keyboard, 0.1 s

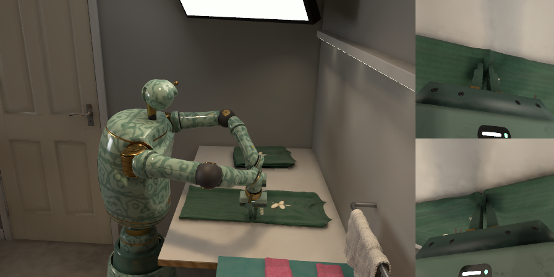R 185 870 1481, 3 97 25, -99 0 12, 9. L 213 869 1685, 6 94 35, 99 -1 -14, 10. Base. Camera 1708, 0 33 94, 100 1 0

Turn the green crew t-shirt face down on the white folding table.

R> x4 L> x5
